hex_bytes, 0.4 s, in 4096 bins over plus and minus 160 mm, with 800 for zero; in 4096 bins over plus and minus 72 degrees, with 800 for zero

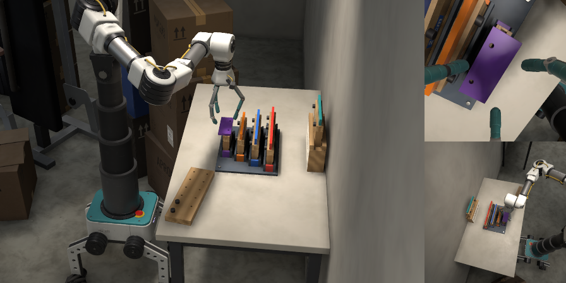R 40 1234 1947, 0 100 -2, -99 1 13, 76, tips 0 -45 199, 39 22 200, -38 23 199. Base. Camera 1381, 0 57 82, 100 0 0

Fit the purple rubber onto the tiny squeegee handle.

80D84B81291D7F6807B398008B38007697AF80088B7AD802800800800
